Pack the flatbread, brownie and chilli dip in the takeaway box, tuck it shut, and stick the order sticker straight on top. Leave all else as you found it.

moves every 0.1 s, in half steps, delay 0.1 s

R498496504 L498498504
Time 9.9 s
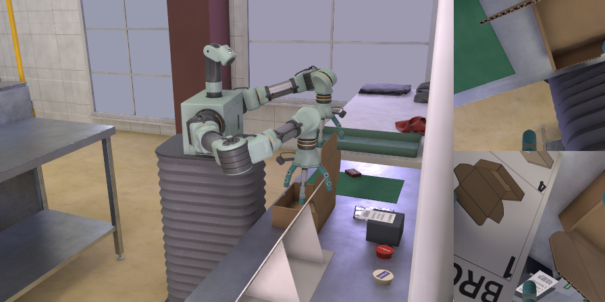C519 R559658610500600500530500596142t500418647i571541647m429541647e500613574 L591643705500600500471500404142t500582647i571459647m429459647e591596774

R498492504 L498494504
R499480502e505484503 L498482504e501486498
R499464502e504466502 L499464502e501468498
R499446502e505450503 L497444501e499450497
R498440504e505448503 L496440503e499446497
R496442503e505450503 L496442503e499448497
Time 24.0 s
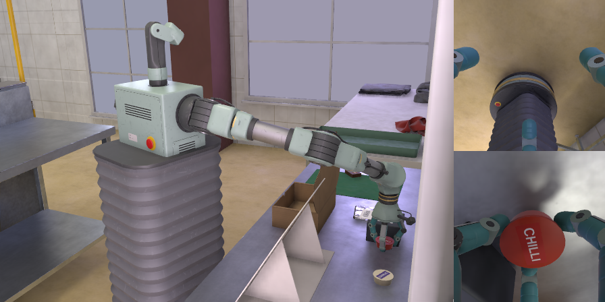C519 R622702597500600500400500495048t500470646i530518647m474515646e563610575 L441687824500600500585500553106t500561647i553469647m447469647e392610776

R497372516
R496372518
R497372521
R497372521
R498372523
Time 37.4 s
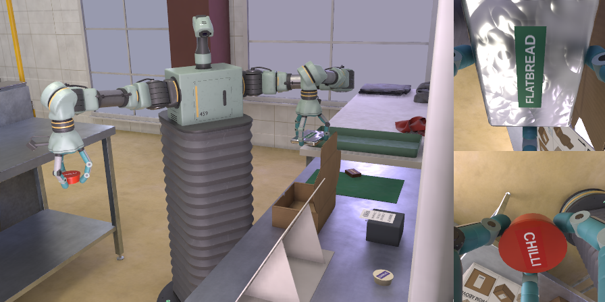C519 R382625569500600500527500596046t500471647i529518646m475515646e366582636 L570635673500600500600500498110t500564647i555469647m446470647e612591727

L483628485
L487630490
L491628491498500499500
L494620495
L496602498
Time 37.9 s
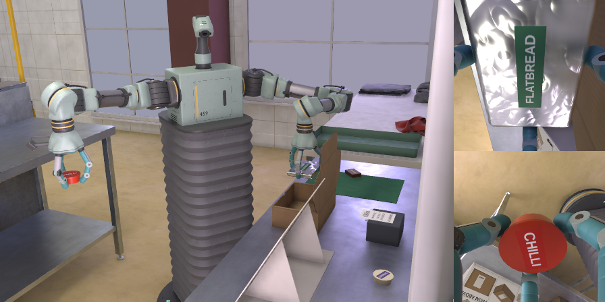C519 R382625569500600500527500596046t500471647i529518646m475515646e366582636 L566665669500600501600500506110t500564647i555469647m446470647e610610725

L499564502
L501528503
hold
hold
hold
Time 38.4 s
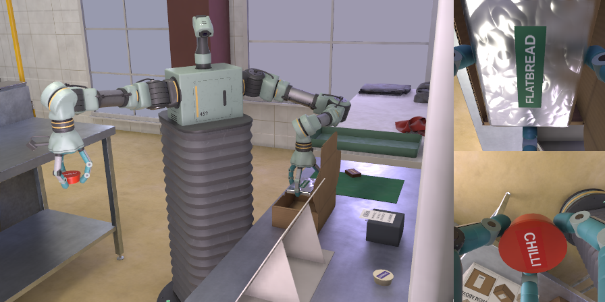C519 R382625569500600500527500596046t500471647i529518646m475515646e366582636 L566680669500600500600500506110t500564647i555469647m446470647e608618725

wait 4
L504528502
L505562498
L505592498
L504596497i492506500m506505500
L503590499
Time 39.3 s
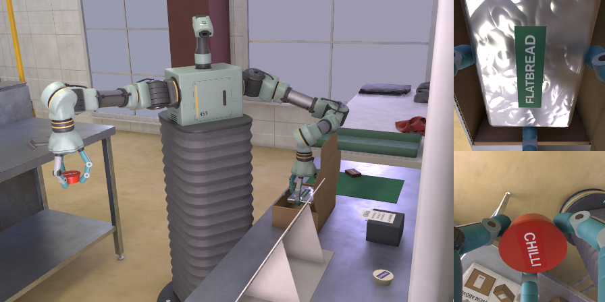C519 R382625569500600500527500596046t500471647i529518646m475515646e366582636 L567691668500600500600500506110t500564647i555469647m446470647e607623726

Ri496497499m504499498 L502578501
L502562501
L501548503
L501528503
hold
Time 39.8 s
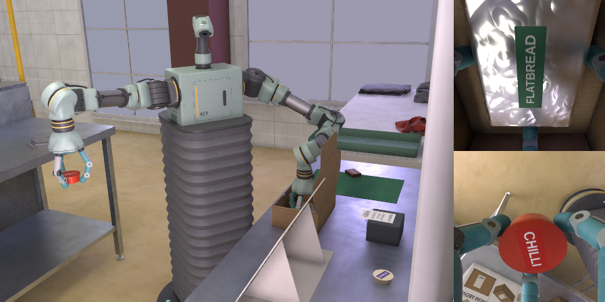C519 R382625569500600500527500596046t500471647i529518646m475515646e366582636 L567707667500600500600500506110t500564647i555469647m446470647e603633726

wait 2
Lt500494501i495505501m504503501
Lt500498500i498502500m501501500
Lt500501500i501500500m499500500
Lt500502500i502499500m498499500
Lt500503500i503498500m497498500
L501498503t500504500i503498500m496498500
Lt500506500i506496500m494495500
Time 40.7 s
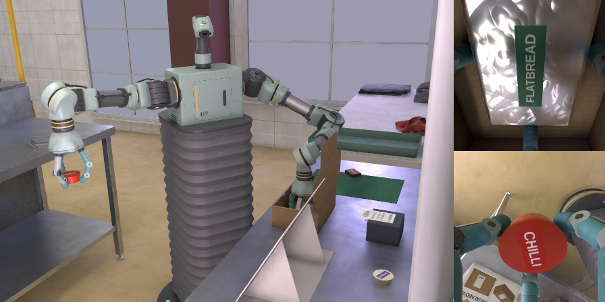C519 R382625569500600500527500596046t500471647i529518646m475515646e366582636 L567708668500600500600500506116t500567647i557468647m443469647e602634727

hold
Lt500502500
Li501499500
L501494503
L500470504500504500500
L499442506500508500500
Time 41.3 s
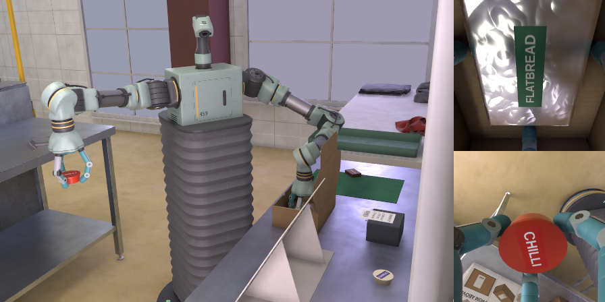C519 R382625569500600500527500596046t500471647i529518646m475515646e366582636 L567708668500600500600500506127t500572647i563464647m438465647e602634727

L497410512500512500500
L496390522500514500500
L492380536500514500500
L490382549500514500500
L491392556502514501500
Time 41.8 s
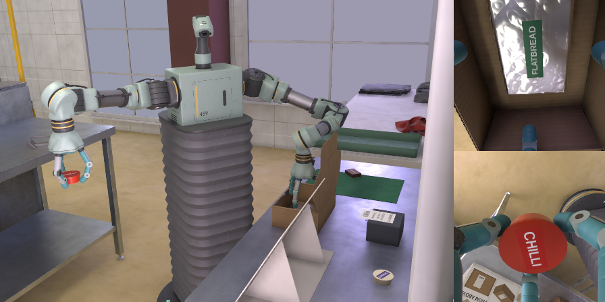C519 R382626569500600500527500596046t500471647i529518646m475515646e366582636 L566689671500600500600500497128t500572647i563464647m438465647e607623728

L495406557502514501500
L498438541502510501500
L500470522
hold
hold
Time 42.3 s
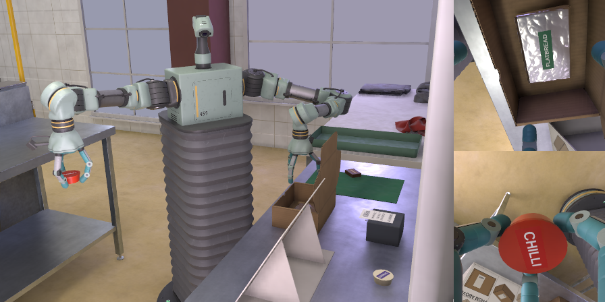C519 R382625569500600500527500596046t500471647i529518646m475515646e366582636 L565671680500600500599500488128t500572647i563464647m438465647e612613733

Ri495498499m503498500
hold
hold
B498501503
B491504515
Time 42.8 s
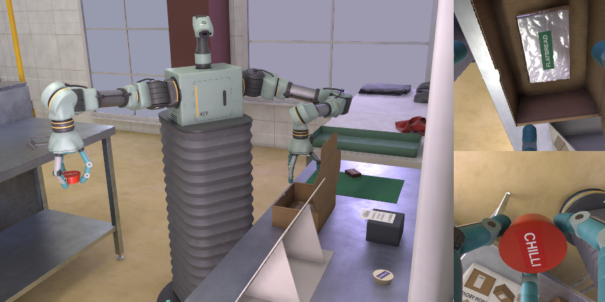C519 R382626569500600500527500596046t500471647i529518646m474515646e366582636 L565671680500600500599500488128t500572647i563464647m438465647e612613733

B481507531
B472511547
B464513558
B459515567
B456515571
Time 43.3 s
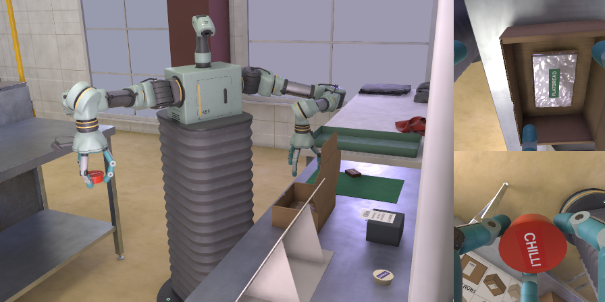C519 R403626570500600500515500599046t500471647i529518646m474515647e377582636 L570671704500600501600500501128t500572647i563464647m438465647e610613763

B457515570
B460514565
L498498495 B466512556
B474509543
B484506527
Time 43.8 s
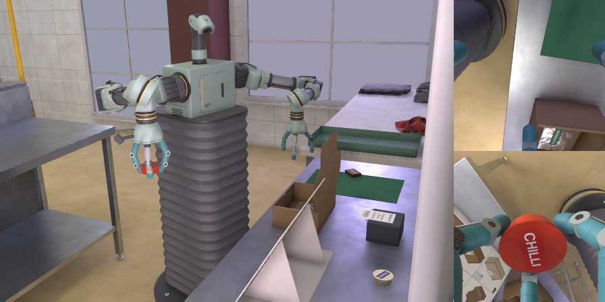C519 R441625582500600500490500600046t500471647i529518646m474515647e402582638 L571671752500600500597500525128t500572647i563464647m438465647e595613817

B493503512
hold
Rm505499499
hold
hold
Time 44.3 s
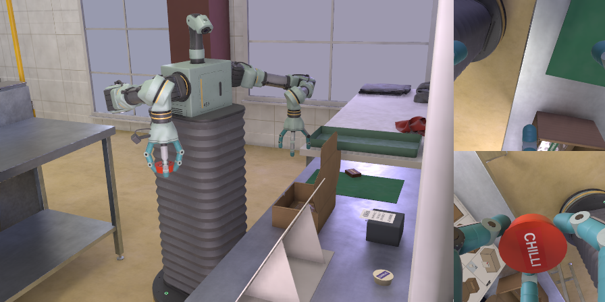C519 R449626584500600500485500599046t500471647i529518646m474515647e407582639 L570671760500600500595500530128t500572647i563464647m438465647e591613827

hold
hold
hold
hold
hold
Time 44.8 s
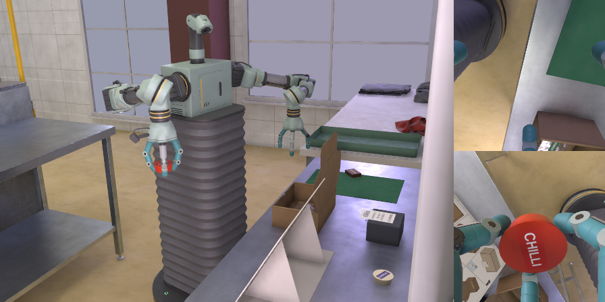C519 R448625585500600500486500599046t500471647i529518647m475516647e406582639 L569671761500600500595500530128t500572647i563464647m438465647e591613828

hold
hold
L535492515500508500500t500494500i496502500m504502500
L573486524500514500500t500488500i490505500m510505500
L608482534500520500500t500488500i490505500m510505500
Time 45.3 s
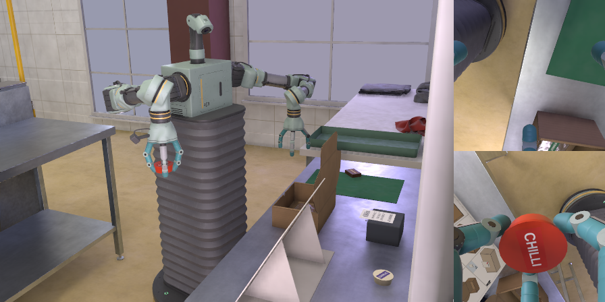C519 R448626584500600500486500599046t500471647i529518647m475516647e406582639 L571671761500600500596500529126t500571647i562465647m439465647e591612828

L620480537500524500500i490505500m510505500
L626478538498526499500t500496500i497502500m504502500
L627476536498526499500t500497500i496502500m504502500
L626476538498524499500t500505500i497502500m502502500
L626478538500524500500t500501500i491505500m508505500
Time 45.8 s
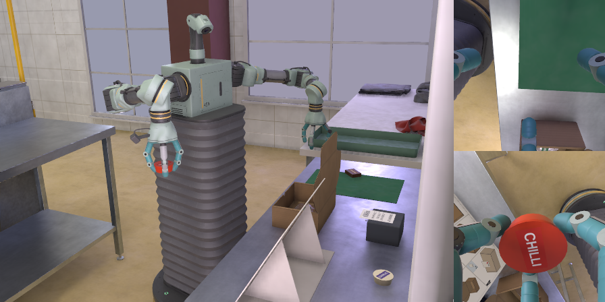C519 R448625584500600500486500599046t500471647i529518647m475515647e406582639 L597667768500600500599500511101t500558647i551470647m450471647e589605838

L626478538501526498500t500497500i499501500m501501500
L627478536501526498500i497502500m504502500
L626478538501526498500i503499500m497498500
L626478538499526497500
L620478537499524497500
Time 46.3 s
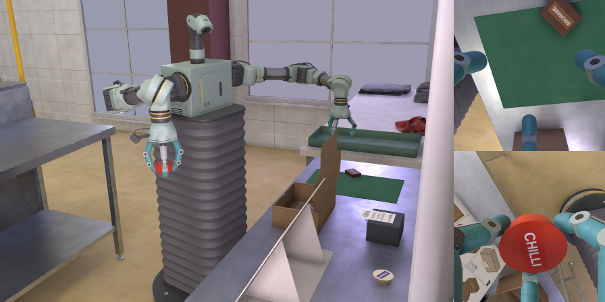C519 R448625584500600500486500599046t500471647i529518647m475516647e406582639 L627662775499600500600501491092t500556647i546473647m454473647e591600836

L608480534499522497500
L569486522501514498500
L532492511501508498500
L505496503
hold
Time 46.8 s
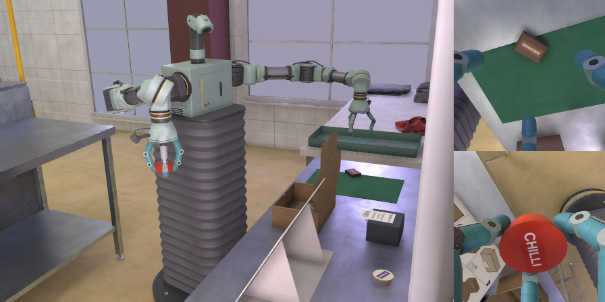C519 R448625584500600500486500599046t500471647i529518647m475515647e406582639 L647659781499600500597501478095t500556647i548473647m452472647e593597827

hold
hold
hold
L497500501
hold
hold
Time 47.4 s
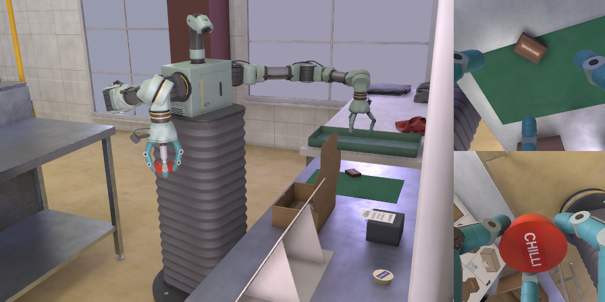C519 R448625584500600500486500599046t500471647i529518647m475516647e406582639 L647659781500600500597500477095t500556647i548473647m452472647e593597827

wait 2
R499504502e508508497 L497506501e502510492
R499518502e508520497 L497520501e502522490
R498536504e508534497 L497538501e502536490
R498552504e505548498 L499554502e502550490
R499554502e507554499 L499554502e502554492
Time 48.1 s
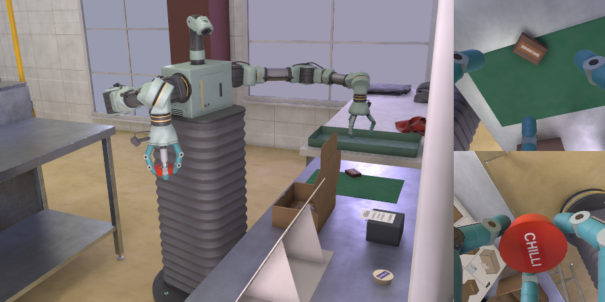C519 R448629584500600500486500599046t500471647i529518647m475516647e406585639 L647663781500600500597500477095t500556647i548473647m452472647e593600827

R499550502e508554497 L499550502e502554492
R501546503e508550497 L498546504e503552495
R498544504e508546497 L498546504e502550492
R498542504e508546497 L498544504e502548492
R498538504e508542497 L499540502e502544492
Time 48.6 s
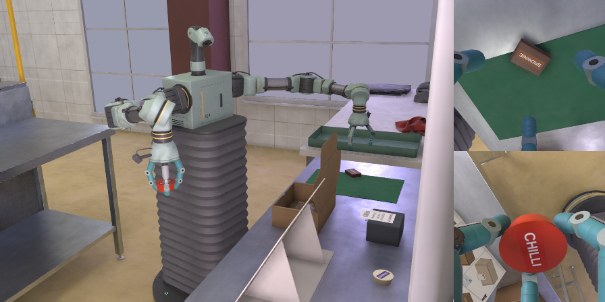C519 R448642584500600500485500599046t500471647i529518647m475516647e406597639 L647675781500600500597500477095t500556647i548473647m452472647e593612827

R498540504e508544497 L497540501e502544492
R499540502e508544497 L497542501e503546495
R499542502e508546497 L497544501e503548495
R499538502e510544498 L498540504e502546492
R498528504e510538498 L499528502e502540492
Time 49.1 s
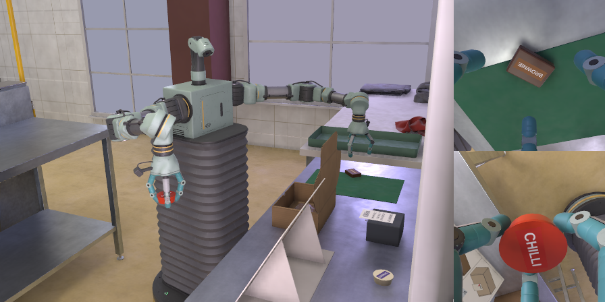C519 R448652584500600500486500599046t500471647i529518647m475516647e406607639 L647685781500600500597500477095t500556647i548473647m452472647e593622827

L499514502
R498502504
hold
hold
hold
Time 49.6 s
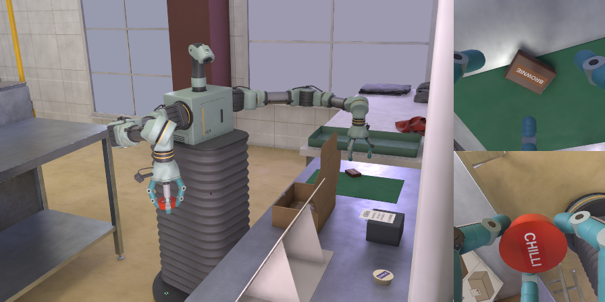C519 R448655584500600500485500599046t500471647i529518647m475516647e406612639 L647689781500600500597500477095t500556647i548473647m452472647e593627827

R499498502
L497502501t500496500i497501500m503502500
L489522495i496502500m504502500
L480544486500502500500
L474562481t500497500i496502500m504502500
L475566479i496502500m504503500
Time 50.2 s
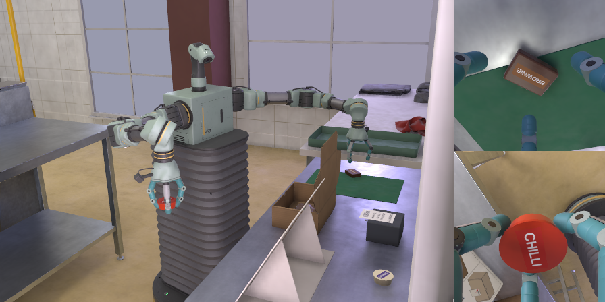C519 R448656584500600500486500599046t500471647i529518647m475516647e406612639 L646693780500600500597500477089t500552647i545474647m455473647e593629827

L481562484t500496500i496502500m504503500
L486554491498502499500t500496500i496502500m504503500
L493544497t500496500i496503500m504502500
L496534500t500495500i496503500m504502500
L497520501500500500500t500495500i496503500m504502500
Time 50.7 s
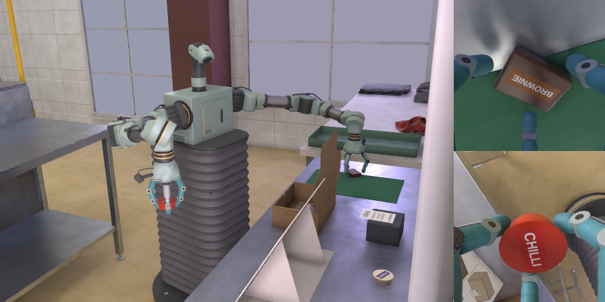C519 R448656584500600500486500599046t500471647i529518647m475516647e406612639 L642707776500600500597500475077t500547647i540477647m460477647e593636826

Lt500495500i495502500m504503500
Lt500494500i495502500m504503500
Lt500494500i495503500m504503500
Lt500494500i495503500m504503500
Lt500494499i495503499m504503500
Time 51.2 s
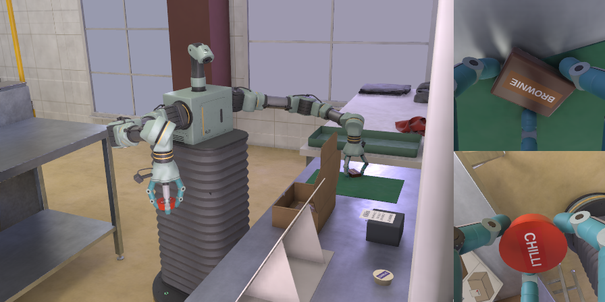C519 R448656584500600500486500599046t500471647i529518647m475516647e406612639 L642708776500600499597500475065t500540647i534480647m464479647e592637825

Lt500494499i495503499m504503500
Lt500494499i495503499
Lt500495500i496502500m504502500
Lt500500501i500500501m501500500
Lt500498499i497502499m504502499
R506496507 L497502505
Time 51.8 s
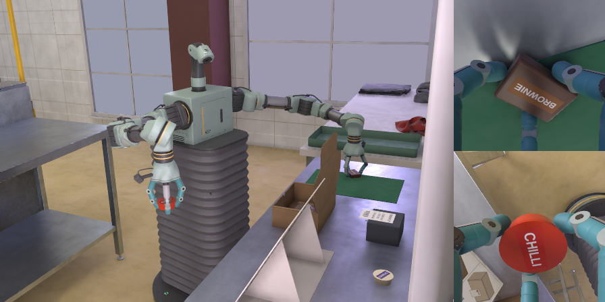C519 R448656584500600500486500599046t500471647i529518647m475516647e406612639 L642708776500600499597500476056t500534647i529483647m465480646e592637825

R533500524500492500500 L495482502502498501500t500497499i496503498m505503499
R563506545500484500500 L488458497502494501500i497502499
R589508564500478500500 L473430478500484500500
R600510574500476500500 L454418461500472500500
R606512579500474500500 L437418441500466500500
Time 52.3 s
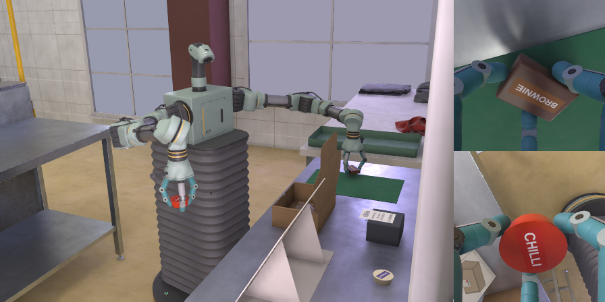C519 R460657592500600500476500597046t500471647i529518647m475516647e408613639 L639701773500600500598500481053t500534646i527484646m467481646e593634827

R609514578501474498500 L428428428500462500500
R607514577501474498500 L422440417500462500500
R608512576501474498500 L421450414500462500500
R607512577500474500500 L421458409499462502500
R609512578500474500500 L422462408499462502500i498503499m502502500
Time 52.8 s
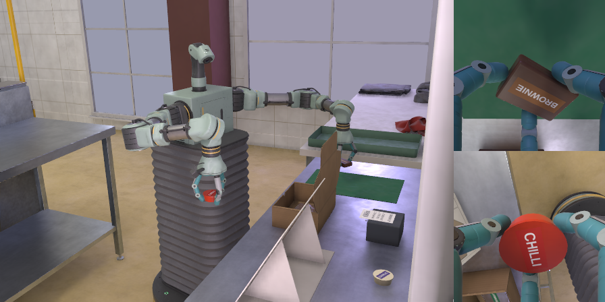C519 R485661609500600500457500590046t500471647i529518647m475516647e419614636 L622687756501600500599499511052t500533646i527484646m468481646e594629822

R609512578500474500500 L421466405499462502500
R607512577501474498500 L422472403500462500500
R607512577501472498500 L423476401500460500500
R607512577501472498500 L424482400500460500500
R607512577501474498500 L426486399499462502500
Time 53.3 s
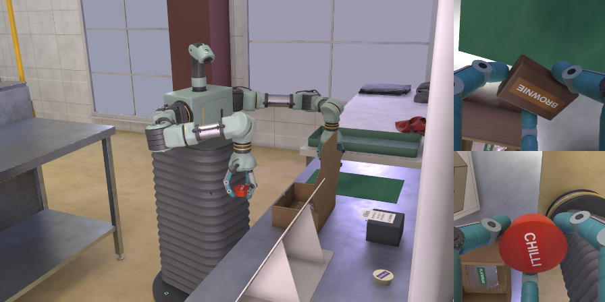C519 R510664626500600500439500579046t500471647i529518647m475516647e438615635 L605680734500600500592500540052t500533646i527485646m468481646e595628806

R605512577500474500500 L426490399499462502500
R602512575500476500500 L429496398500462500500
R593510566498478499500 L429500398498462499500i498501500m501502500
R560506546499486497500 L430508396498462499500
L432514397498462499500
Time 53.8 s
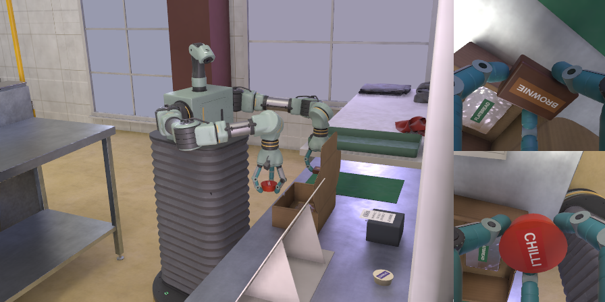C519 R532667640499600500426499567046t500471647i529518647m475516647e462615639 L590680713500600500577500563052t500533646i527485646m467481646e591630783

R502496505501498498500 L434526396500462500500
R497496501 L437536399500464500500
L445554410498470499500
L455564423498480499500e445528421
L468572445498490499500e454528443
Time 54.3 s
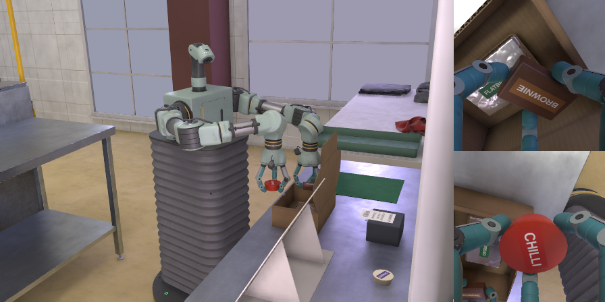C519 R535668642500600500424500565046t500471647i529518647m475516647e465616640 L574688687500600500555500584052t500533646i527485646m467482646e579636759

L480570464498496499500e463526456
L488562483e474536476
L493550492
L498528499
L499512502
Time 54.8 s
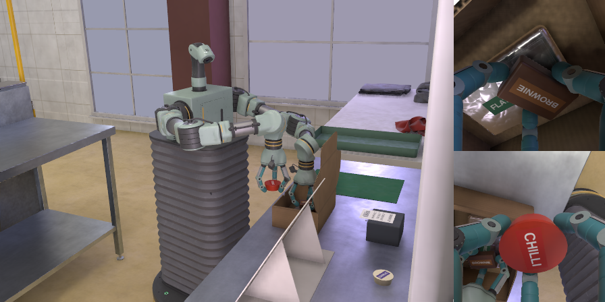C519 R535668643500600500424500565046t500471647i529518647m475516647e465616640 L571703680500600500552500585052t500533646i527485646m467482646e572642751

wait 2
Lt500499500i499501500m501501500
Lt500501500i501500500m500499500
Lt500502500i501499500m499499500
Lt500503500i503498500m497498500
Lt500504500i504498500m496498500
Lt500508500i509495500m493496500
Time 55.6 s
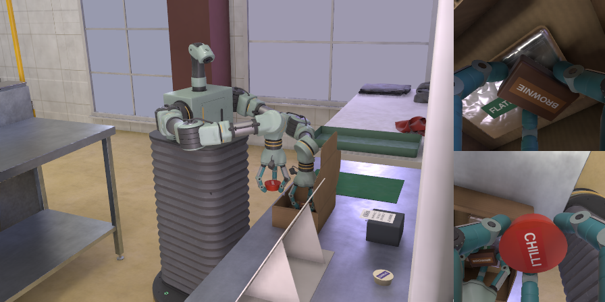C519 R535668643500600500424500565046t500471647i529518647m475516647e465616640 L571704680500600500552500585054t500535646i528484646m466481646e572643751

Li509495500m492495500
Li509495500m493495500
Li506496500m495496500
Li504497500
hold
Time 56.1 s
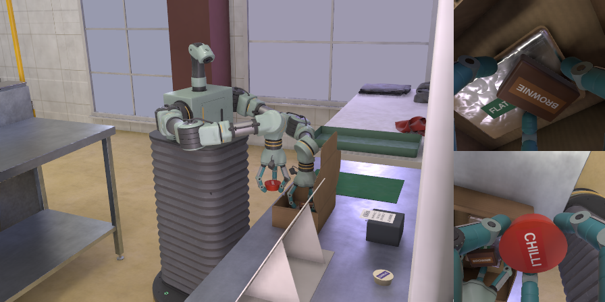C519 R535668643500600500424500565046t500471647i529518647m475516647e465616640 L571704680500600500552500585074t500543646i538478646m458476646e572643751

Li501499501
R507500508500506500500 L498490504497500501500i498501501m500500501
R523502517500514500500 L500478504491500500500
R543508531500526500500 L503454508480500499500i497502500m503502500
R559514544500536500500 L507428514469502501500m505503500
R569522551498542499500 L510408520460504501500m505503500
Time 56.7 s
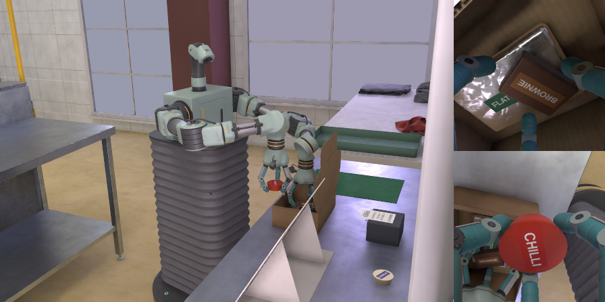C519 R539669645500600501429500570046t500471647i529518647m475516647e469616641 L571701680500600495552505585075t500543646i538478647m457475647e574643754

R572530554498546499500 L514400527454504503500
R571536551498546499500 L517400530454504503500
R566546547500546500500 L521404534454504503500m501501500
R560556542500546500500 L526406539455504501500
R551566537500548500500 L529410542455504501500
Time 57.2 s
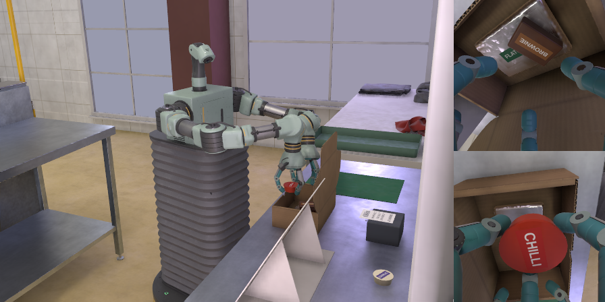C519 R555676655500600500457500590046t500471647i529518647m475516647e485623650 L574680684498592462554533577070t500543646i537478647m462478647e586643774

R541574530500548500500 L532412544455504501500
R531582524498546499500 L533414547454504503500
R521584517498544499500e528568535 L537416548454504503500
R512578512499540497500e518568528 L536420550454504503500
R504564506501534498500 L535428548457502502500
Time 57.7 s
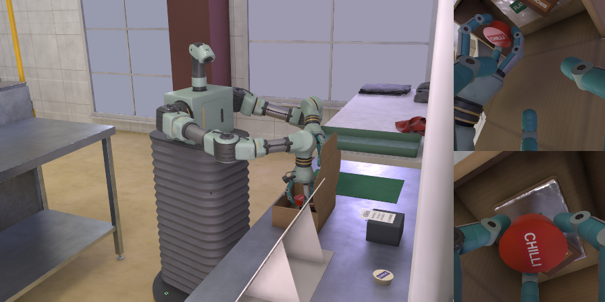C519 R565694661499600500493500600046t500471647i529518647m475516647e494635658 L582659694495573432556558559070t500543646i537478647m462478647e590649795

R499546502501524498500 L529440541464502501500
R497526501500514500500 L520458527476502500500
L507476512
R497502501498502499500
hold
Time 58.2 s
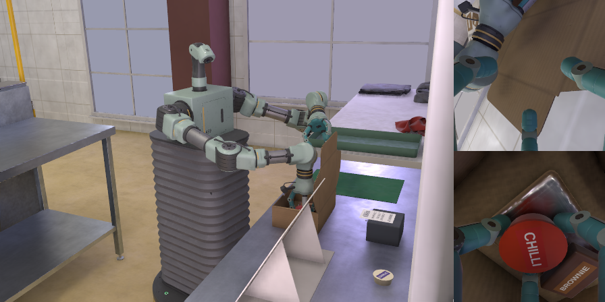C519 R566704662500600500511500599046t500471647i529518647m475516646e495643661 L588647701493555417556571542070t500543646i537478647m462478647e590654808

Ri496498499m503498498
hold
L497498501
hold
L496496500
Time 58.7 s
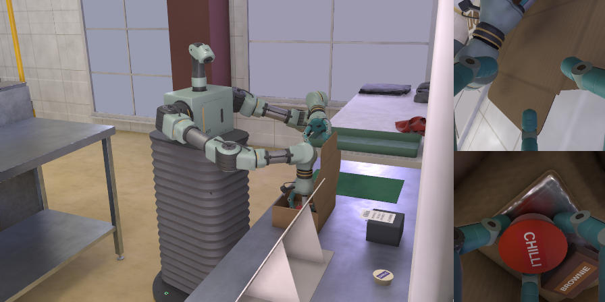C519 R566704662500600500511500599046t500471647i529518646m475515646e495643661 L588647701493555417556571542070t500543646i537478647m462478647e590654808

hold
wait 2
Rt500502500i497498500 L504484502496500500500t500496500i496502500m504502500
Rt500501500i499499500m501500500 L515470505488500501500t500488500i489506500m511506500
Rt500499500i501500500m499500500 L534456507479502501500
Rt500497500i502501500m498501500 L551450504471504501500t500498500i498501499m502501499
